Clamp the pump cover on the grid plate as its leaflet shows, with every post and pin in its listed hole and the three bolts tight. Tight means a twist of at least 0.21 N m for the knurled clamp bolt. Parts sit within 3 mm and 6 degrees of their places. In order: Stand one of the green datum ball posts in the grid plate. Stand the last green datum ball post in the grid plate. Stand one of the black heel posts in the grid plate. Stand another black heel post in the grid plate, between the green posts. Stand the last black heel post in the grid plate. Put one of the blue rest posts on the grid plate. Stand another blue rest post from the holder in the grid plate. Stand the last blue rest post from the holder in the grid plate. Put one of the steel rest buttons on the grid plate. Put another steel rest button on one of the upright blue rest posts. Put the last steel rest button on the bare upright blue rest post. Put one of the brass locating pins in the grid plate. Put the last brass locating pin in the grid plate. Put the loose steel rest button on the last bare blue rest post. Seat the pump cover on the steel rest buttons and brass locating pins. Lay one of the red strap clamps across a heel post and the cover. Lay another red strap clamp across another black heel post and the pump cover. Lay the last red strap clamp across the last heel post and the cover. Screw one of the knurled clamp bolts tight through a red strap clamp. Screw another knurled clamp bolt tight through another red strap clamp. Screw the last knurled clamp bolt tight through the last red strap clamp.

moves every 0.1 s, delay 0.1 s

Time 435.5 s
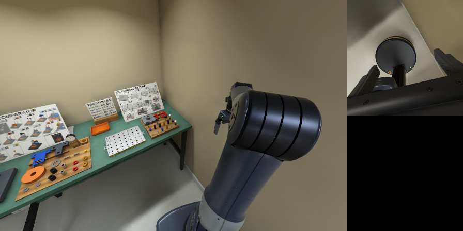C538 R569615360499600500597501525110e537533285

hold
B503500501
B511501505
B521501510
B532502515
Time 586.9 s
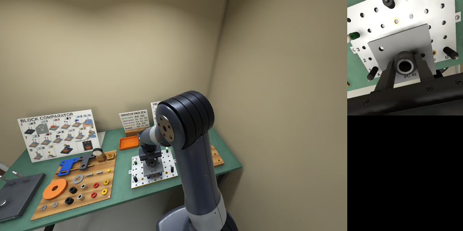C538 R470661339500600499597500525040e506539296

hold
hold
R501500499
R501503499
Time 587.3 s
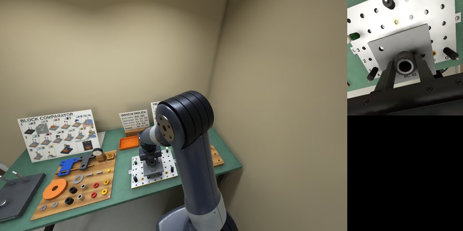C538 R470662339500600499597500525040e506539296

R501504499
R501503499
R501502500
R501503500
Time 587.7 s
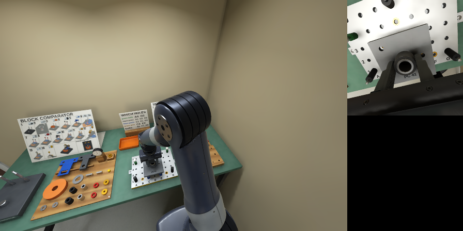C538 R470664339500600499597500525040e505540297

R501505500
R501506499
R501506499
R501506499
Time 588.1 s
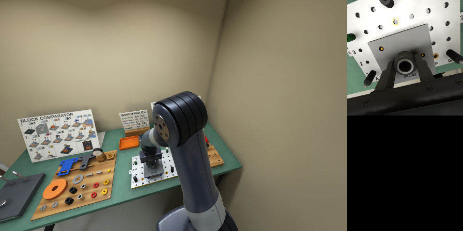C538 R470667339500600499597500525040e503541299

R501503500
hold
hold
R501501499500500500510
R501501499500500500507
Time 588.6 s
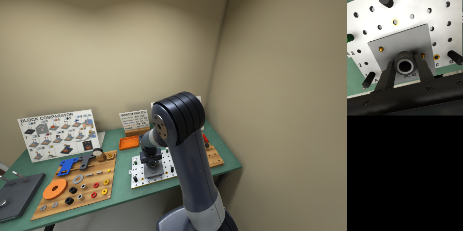C538 R470668339500600499597500525040e503542300

hold
hold
R501493500
R501481500
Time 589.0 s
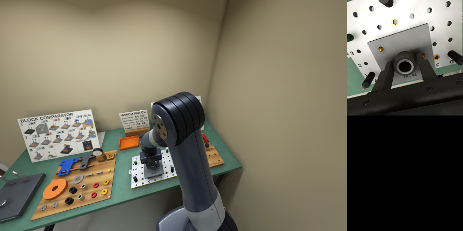C538 R470668339500600499597500525047e502542300

R507473505
R518470514
R529478524
R537493531
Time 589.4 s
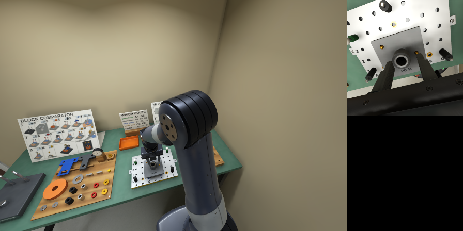C538 R473658342500600499597500525047e508538296

R542504534500500499485
R543509535
R542510535
R541510535
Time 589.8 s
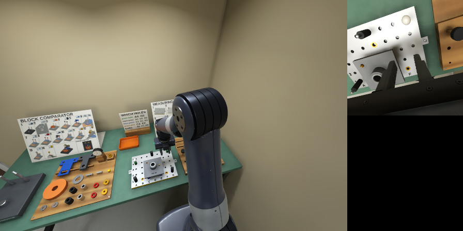C538 R490658356500600499597500525032e514539302

R541510535
R542511535
R542510534
R542510534
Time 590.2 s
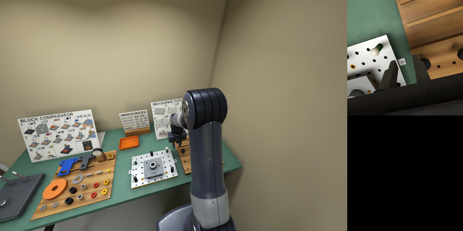C538 R507663371500600499597501525032e520544313

R542510535
R542511535501500500500
R540511534
R538511532
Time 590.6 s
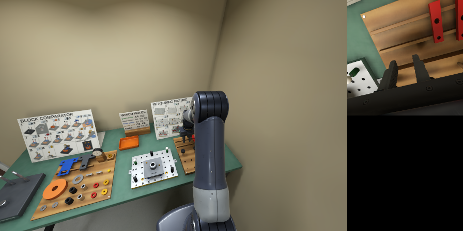C538 R525667387499600499597501525032e528552324

R532513526
R523515518
R512512510
R504505503
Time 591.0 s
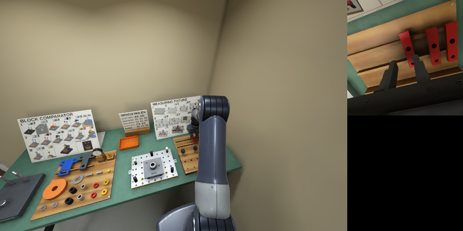C538 R539673398499600499597501525032e534560333

R501500500
hold
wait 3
R499499498
hold
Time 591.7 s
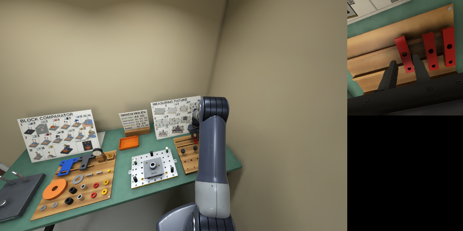C538 R540675400500600500597500525032e535562335

hold
hold
R501507501
R502514503
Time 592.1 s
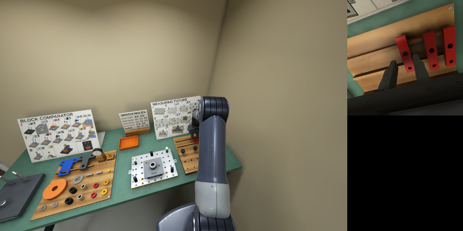C538 R539675399500600500597500525032e535561334

R502516503
R501513501
R500508499
R500503499
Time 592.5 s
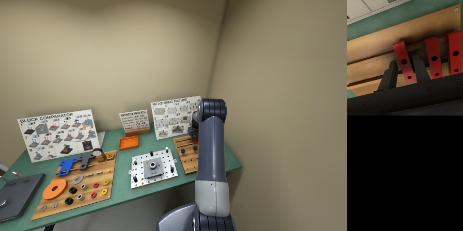C538 R540682400500600499597501525032e535565338

hold
hold
R500499499500500500468
hold
